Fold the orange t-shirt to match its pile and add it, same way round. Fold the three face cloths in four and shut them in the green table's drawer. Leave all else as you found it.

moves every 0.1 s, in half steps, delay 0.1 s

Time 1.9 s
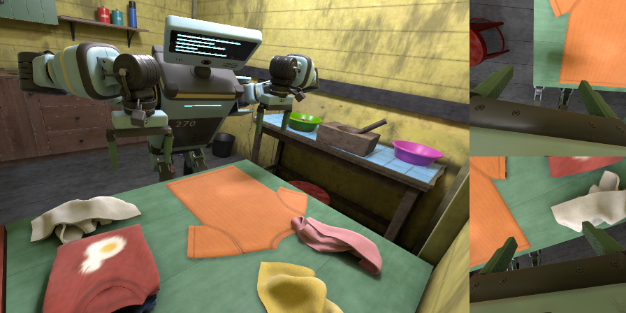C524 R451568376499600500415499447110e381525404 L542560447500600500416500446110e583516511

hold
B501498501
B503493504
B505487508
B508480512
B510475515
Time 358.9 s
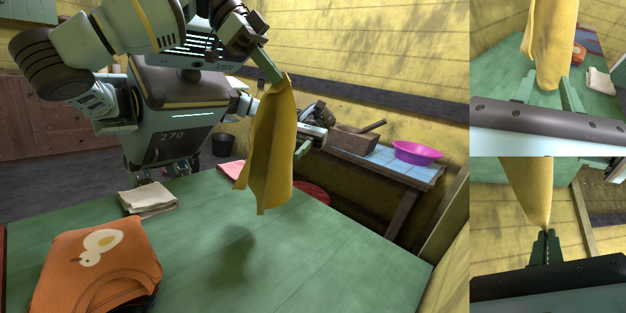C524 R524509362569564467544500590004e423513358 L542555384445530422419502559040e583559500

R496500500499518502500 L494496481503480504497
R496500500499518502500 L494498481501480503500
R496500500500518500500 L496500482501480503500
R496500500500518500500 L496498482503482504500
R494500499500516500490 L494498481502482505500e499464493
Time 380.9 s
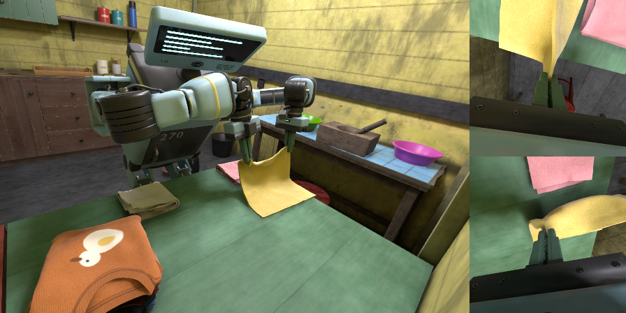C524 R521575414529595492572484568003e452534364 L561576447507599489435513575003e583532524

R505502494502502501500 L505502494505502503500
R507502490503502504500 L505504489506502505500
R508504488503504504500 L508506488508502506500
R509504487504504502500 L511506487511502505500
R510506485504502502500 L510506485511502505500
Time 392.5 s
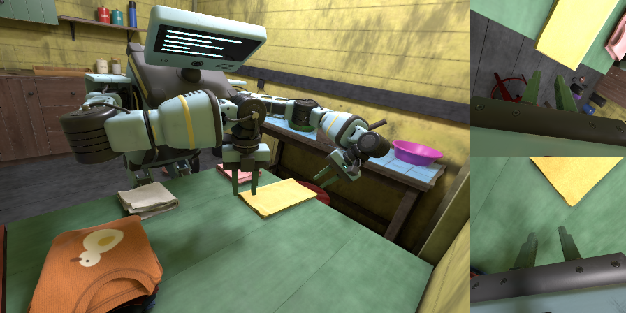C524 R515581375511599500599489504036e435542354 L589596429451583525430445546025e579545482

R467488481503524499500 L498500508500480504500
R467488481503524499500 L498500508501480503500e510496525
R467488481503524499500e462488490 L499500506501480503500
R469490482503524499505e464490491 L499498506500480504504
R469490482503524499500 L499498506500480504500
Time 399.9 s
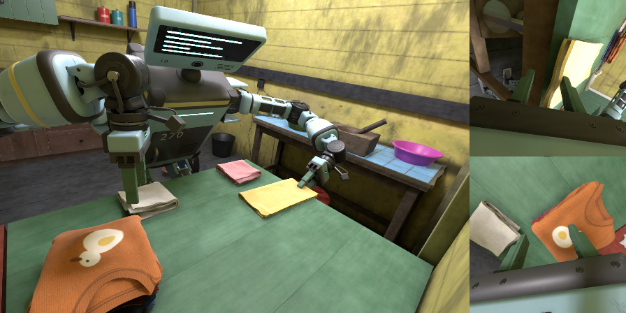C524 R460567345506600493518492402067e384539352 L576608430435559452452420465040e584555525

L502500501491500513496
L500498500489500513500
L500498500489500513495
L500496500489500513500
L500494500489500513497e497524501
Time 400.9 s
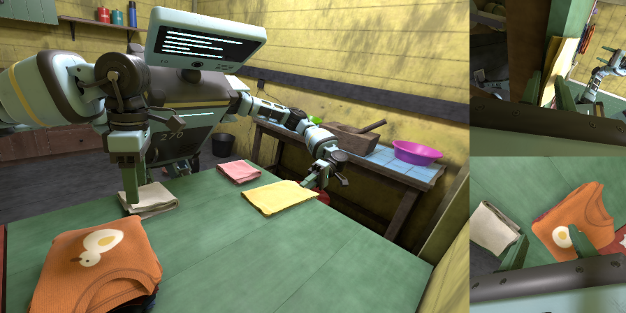C524 R460567345506600493518492402067e384539352 L577607430425536444471407479025e583564526

hold
hold
hold
L500500500497500501503
L498500499496500504504e497514501
L498500499494500508500e496520500
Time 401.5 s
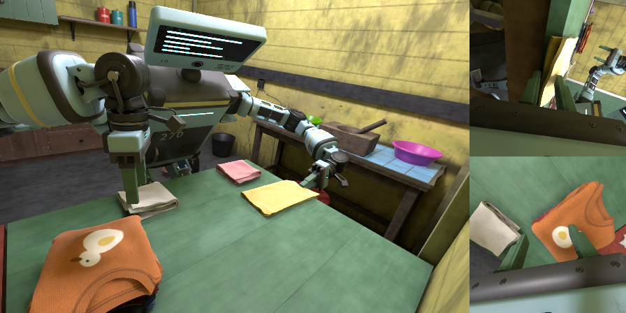C524 R460567345506600493518492402067e384539352 L576607430424533444473406481029e582566526

L498498499494500508500
L496498498493500510500e495520497
L496500498493500510503
L498500499494500508500
L498498499496500504500e496516500
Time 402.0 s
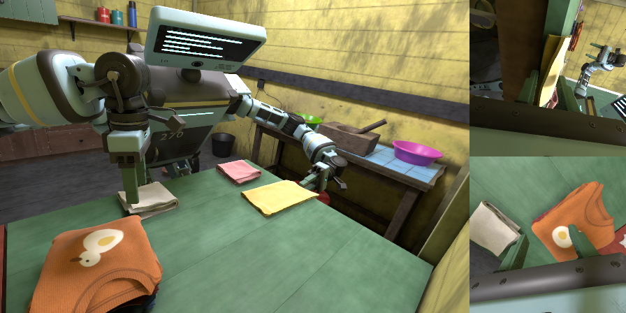C524 R460567345506600493518492402067e384538352 L575606430422523442481403487032e581570525

L498498499498500504500e495516502
L500496500499500502492e497510501
L500494500500500500500e499506502
L500496500500500500492e498504504
L502496501e496506503
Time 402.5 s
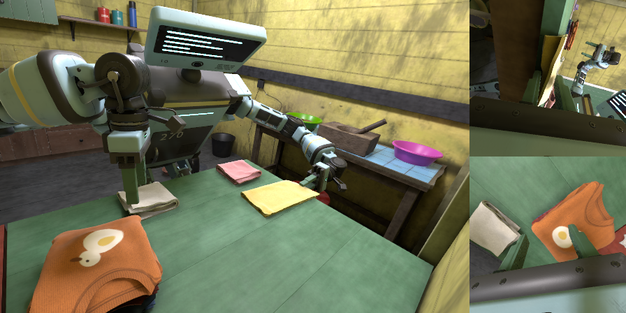C524 R460567345506600493518492402067e384539352 L575605430421521442483402488024e581573525

L502496501500500500492e496506503
L500496500e497506501
L500496500500500500497e499504502
L500494500e498506504
L500494500e496508503
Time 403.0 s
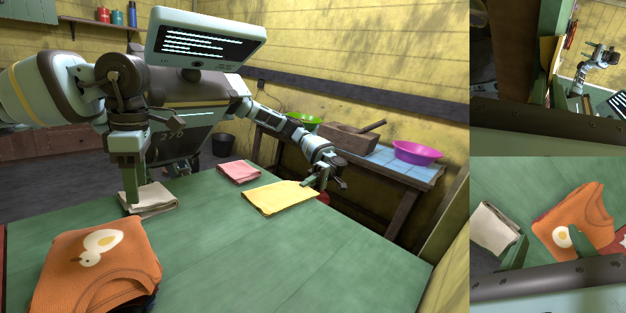C524 R460567345506600493518492402067e384539352 L575604430421520442483402488008e580574526

hold
hold
hold
hold
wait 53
L500496500504500497500
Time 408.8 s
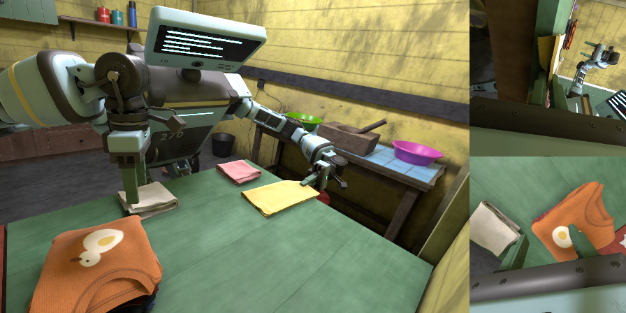C524 R460567345506600493518492402067e384538352 L575604430421520442483402488008e580575526

L500490500505500494500e502494505
L498482499508500488500e501494507
L498480499512500486500
L496474498513500482500
L495472497516500481500
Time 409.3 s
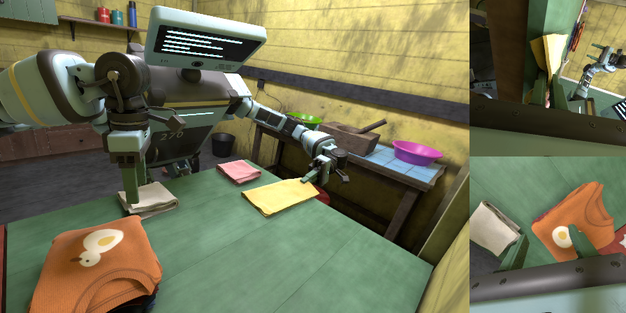C524 R460567345506600493518492402067e384538352 L575599429424534444472406480008e580572528

L494470495517500479500
L492474494515500479500
L488474492514500480500
L487474491514500480500
L485476490515500479500
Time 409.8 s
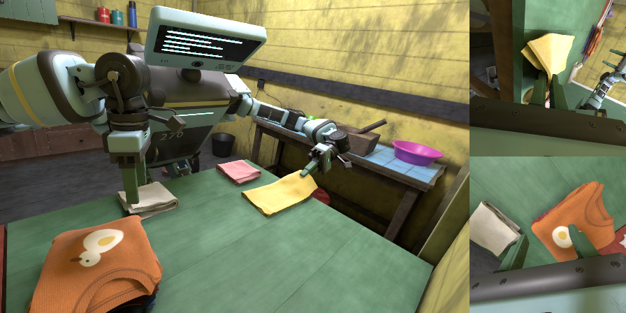C524 R460567345506600493518492402067e384538352 L573592428432554450457416468008e582565527

L485476490515500479500
L483478489514502480500
L482480487514500480500
L480480486517500479500
L480482486517500479500
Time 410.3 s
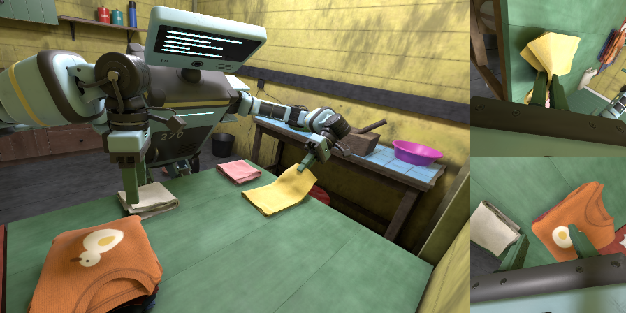C524 R460567345506600493518492402067e384538352 L568586424444572459442431457008e584559522

L479482483515500479500
L477484484515500479500e504470462
L475486483515500479500e503470459
L475490483514500480500e500476455
L476494481514500480500e498476454
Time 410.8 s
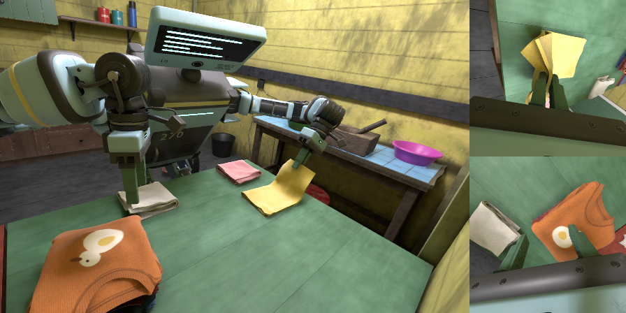C524 R460567345506600493518492402067e384538352 L561581419462588472429453447007e585551510

L478496482514500480500
L475498483515500479500
L473496482515500479500
L472498479514500480500e488468443
L474500480516500481500e487468446
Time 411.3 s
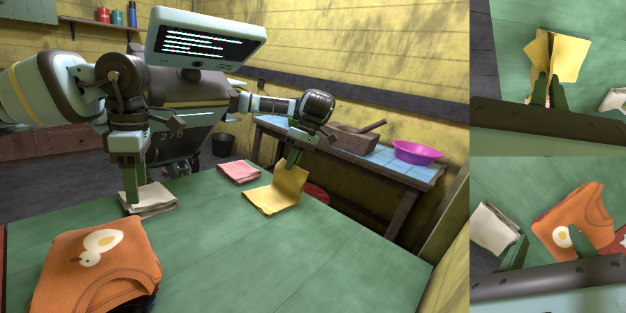C524 R460567345506600493518492402067e384538352 L555580415478596484423473443007e584546498

L476498481515500479500e483472445
L476498481515500479500e480476445
L475504483514500480500e477476444
L475506483514500480500
L475508483514500480500
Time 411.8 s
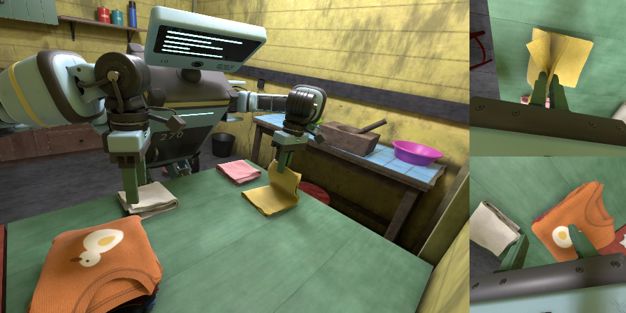C524 R460567345506600493518492402067e384539352 L548581410497600498420496440007e579538483

L478512482514500480500
L477516484515500479500
L479516485515500479500e464476446
L480516486515500479500e458464450
L482514487516500481500e456464453
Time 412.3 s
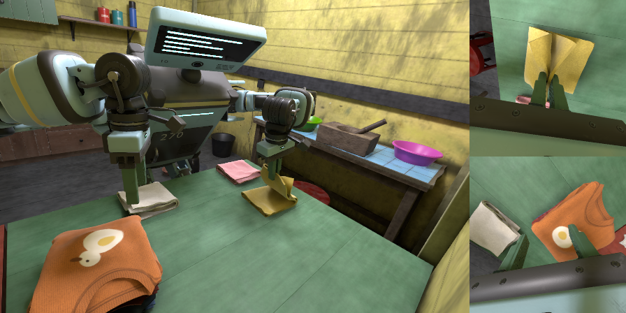C524 R460567345506600493518492402067e384539352 L542585405519597513422523442007e568531465

L482516487516500481500e453472452
L483520489514500480500e450474453
L485520490514502480500e446472455
L487522491514502480500e446484455
L488524492514500480500e450500457
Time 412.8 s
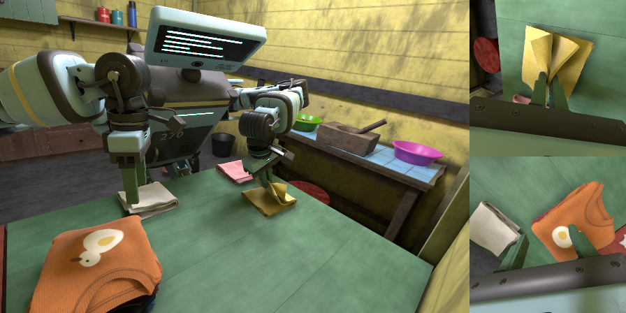C524 R460567345506600493518492402067e384538352 L538589402534590526427543447007e557525455

L488528492514500480500e450502461
L490532493511500483500e449500463
L494532495509500487500e459506470
L496526498507500490500e477518479
L498518499505500494500e483514485
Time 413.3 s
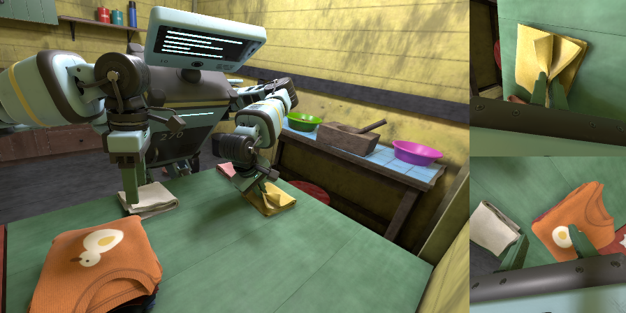C524 R460567345506600493518492402067e384539352 L535597400548580535435559452007e544526445

L498510499502500496500e489508490
hold
hold
hold
L496502498
L494502495500500500505
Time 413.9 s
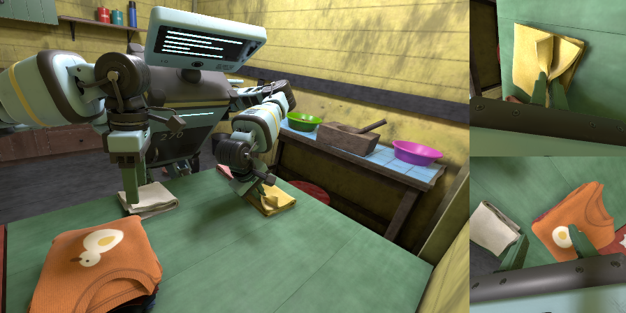C524 R460567345506600493518492402067e384539352 L535599400550579537437562453007e542528443

L496500496
L498496499500500500509
L500494500
L498490499
L495486497
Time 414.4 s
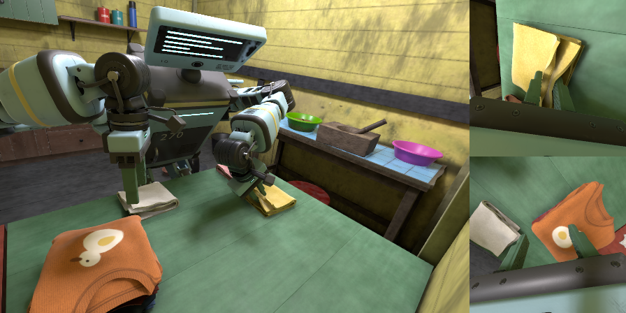C524 R460567345506600493518492402067e384539352 L534598399550579536437562453019e541527443

L490484493502500501503
L488486492501500503500
L488488492499500506500
L490486493498500508500
L490486493498498508500
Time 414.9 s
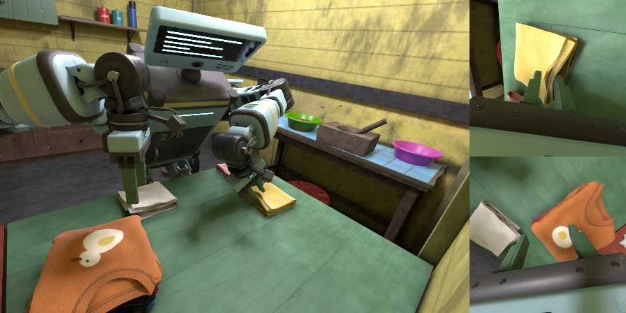C524 R460567345506600493518492402067e384539352 L532594397547580536435559453022e540526443

L490490493498498508500
L490492493499500506500
L494492495500500504500
L496494496498500504500
L498498499499500502500
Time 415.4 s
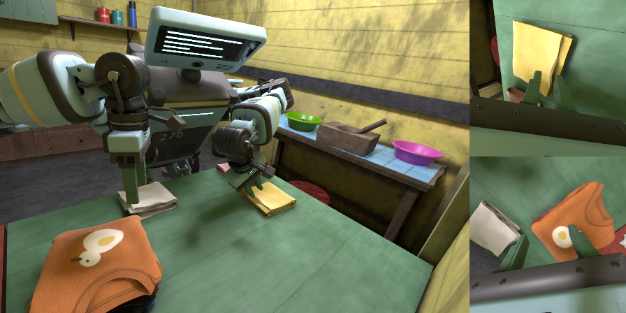C524 R460567345506600493518492402067e384539352 L529592396542583536432555452022e539526443

L500500500
hold
hold
L500496500498500504500
L502492501495500506503
L504488502491500509500
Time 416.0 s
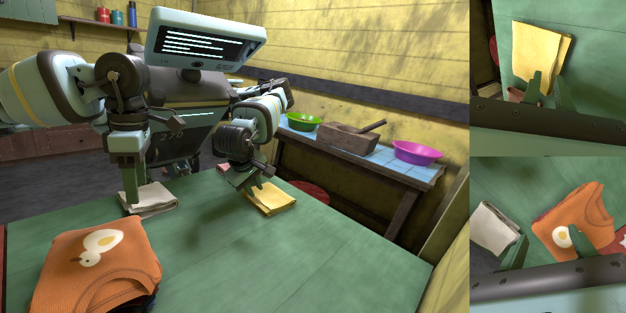C524 R460567345506600493518492402067e384539352 L529591395541584535431554451022e540526443

L504486502488500514500
L507484504486500515500e536478531
L511486505485498517500
L510488507484498519500
L512492508484500519500
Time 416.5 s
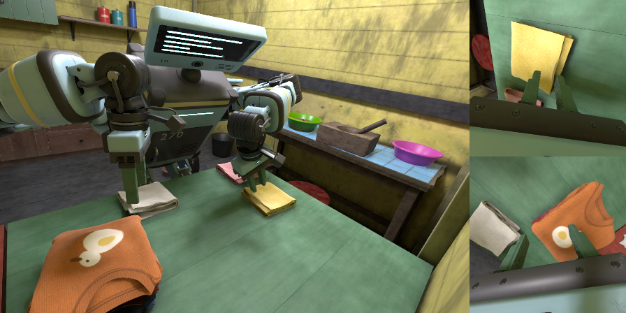C524 R460567345506600493518492402067e384538352 L531587397528593524425536445025e551521452

L514496507484500519500
L515500510484500519500
L518504513485500517500
L521506515487500518500
L522510513487500518500
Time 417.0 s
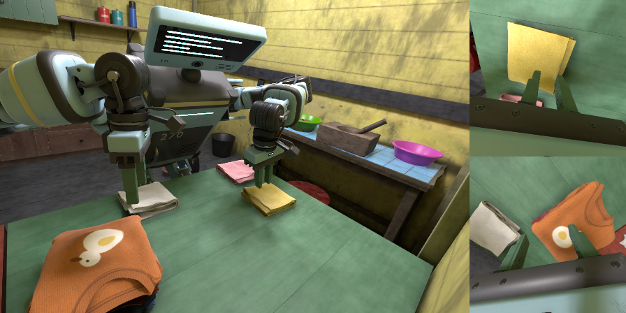C524 R460567345506600493518492402067e384538352 L535587400511599509420515441025e564523464

L521510513488500514500
L514508512490500511500
L510508507494500508500
L507504504
hold
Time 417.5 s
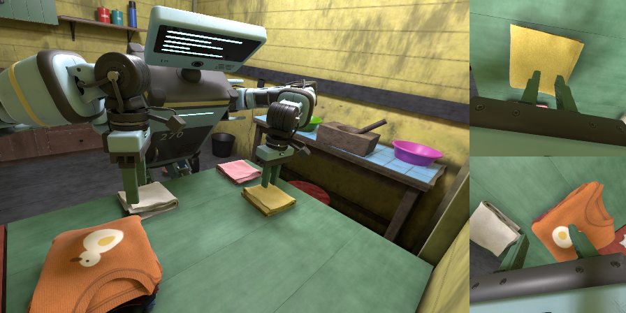C524 R460567345506600493518492402067e384538352 L540589402500600500420500441025e571527472

hold
hold
R497500501500496500497
R491500500502490501496 L499500502500500500504
R486500502502484501500 L499502502e499494502
R481500502504478500500 L502502501500500500504
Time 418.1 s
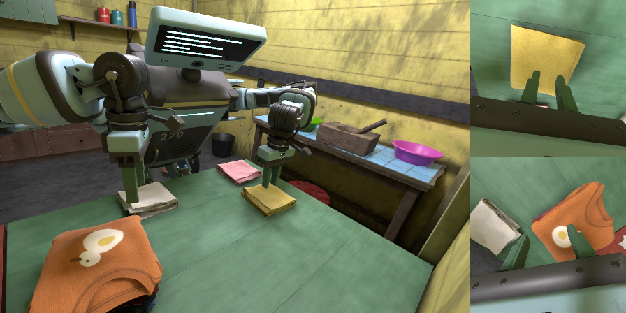C524 R459567345506600493522492403063e383539352 L540589403500600501419500441029e571527472

R479500503504474500500 L501500503
R475500501504472502495 L501502503500500500503
R475500501504470502500 L501502503
R474500503506470501500 L503504504500500500503
R476500504506470501500
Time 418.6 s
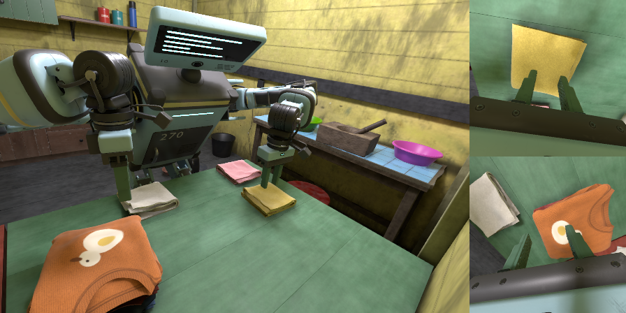C524 R453567346506600499545496411058e378540354 L540590403500600500419500441036e571526473

R477500502504470502496 L502504501500500500503
R475500501504470502500 L502504501
R475500501504470500497 L501504503500500500504
R475500501504470500500 L499504502
R474500503504470502500 L499504502500500500503
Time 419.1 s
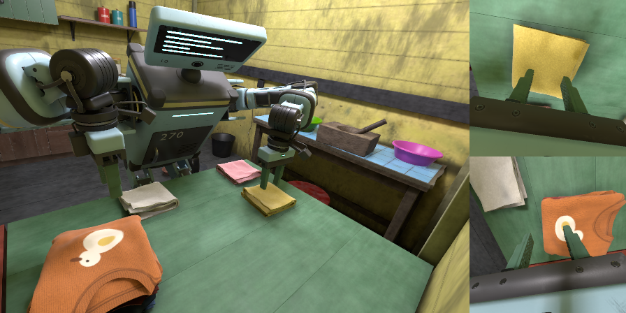C524 R447567346505600505568500427051e373542355 L540591404500600500419500441046e572527473

R474500503505470503500 L501504503
R477500502506472501496 L502504501500500500503
R477500502504472500500 L502506501
R475502501504470502497e484496505 L500506500498500499504
R474500503504470502500 L499504502
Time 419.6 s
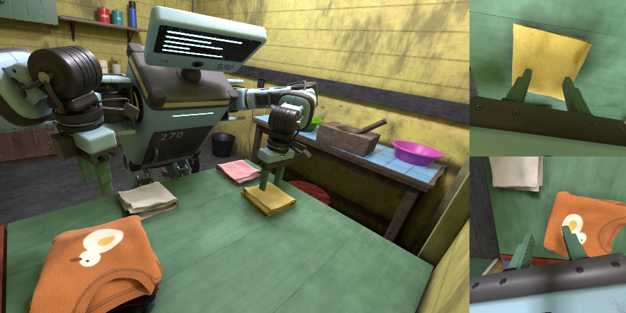C524 R440567347502599511586504449047e369543357 L541592404500600500419500441052e572527474

R474500503504472502500 L499504502500500500503
R475500501504470502500 L502506501
R475500501506470501496 L501506498
R475500501506470501500 L500506500
R475500501504472502497e485490508 L500506500500500500503e500504500
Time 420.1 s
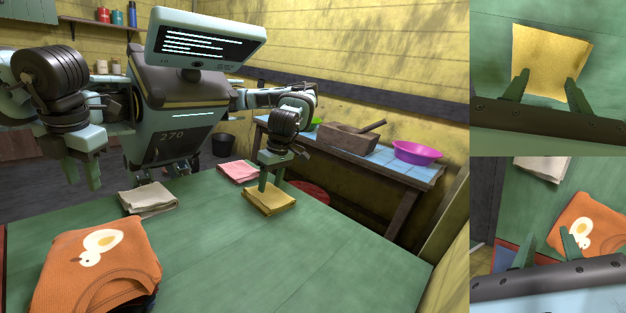C524 R433567347497599515597507476040e366543359 L541594404500600500419500441059e572528474

R477500502504472502500e482482513 L500506500
R476500504504470500500e482484513 L500508500
R474502503504470500500e483484512 L500508500e499502502
R475500501504470502495e485484512 L500508500
R477498502504470502500e487484512 L500508500
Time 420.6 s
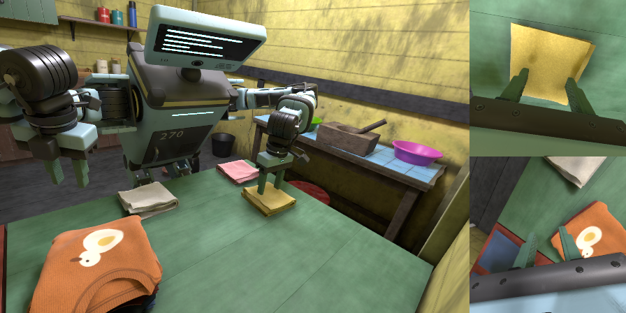C524 R426568348492598517600508504037e361539362 L541596404500600500419500441062e572529474

R477500502506472501500e487484512 L500510500500500500503
R477500502504474500500e487486512 L500508500
R479500501504476502500e488488510 L500508500
R486500502504482502500e492490507 L500508500
R490500502502488501497e495490506
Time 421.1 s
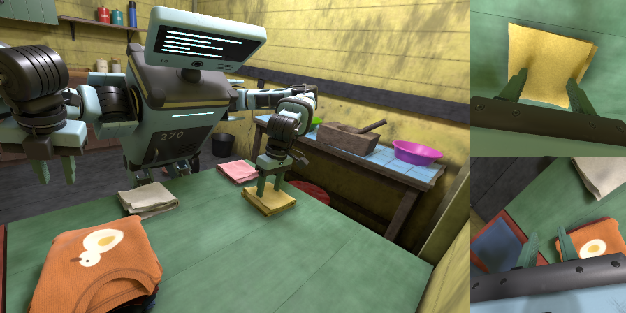C524 R419567348486597519595508531032e358535365 L540598404500600500419500441065e573530473

R496500500500494500500e496494504 L500502500
hold
hold
R500500500
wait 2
L500502500
L500508500
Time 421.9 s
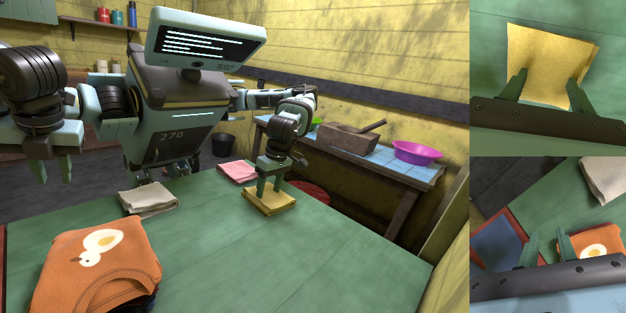C524 R418567348485597518593508536029e357534366 L540598404500600500419500441065e573530473

L500512500
L500512500
L500510500
L500510500
L500508500
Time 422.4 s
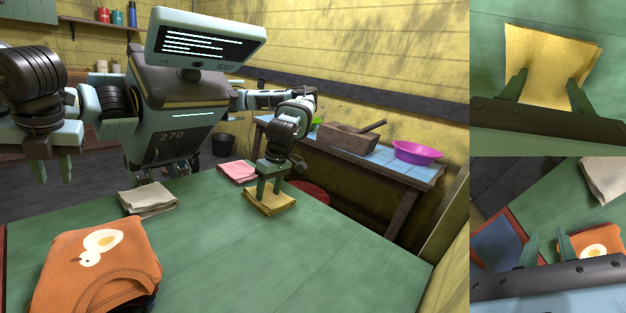C524 R418567348485597518593508536029e357534366 L541601404500600500419500441065e573532473

L500504500
L498502499
L494502495
L487502489500498500500
L481502484
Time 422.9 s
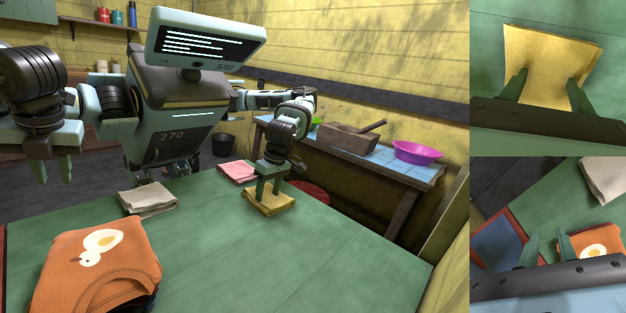C524 R418567348485597518593508536029e357534366 L540601404500600500420500441065e572532472

L476502481
L471502478
L467502477
L465502476499498502500
L464502478
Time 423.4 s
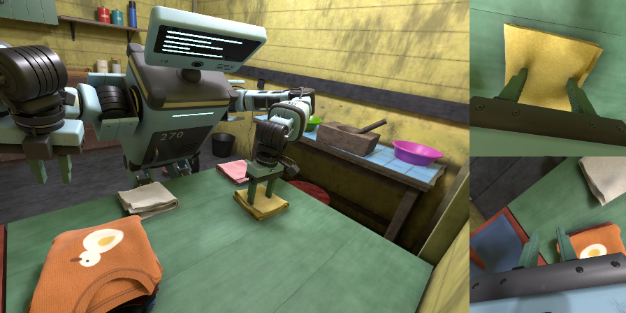C524 R418567348485597518593508536029e357534366 L533601398500600500420500440065e568533466

L465502480
L465502480
L467502481500498500500
L465504485
L461502489
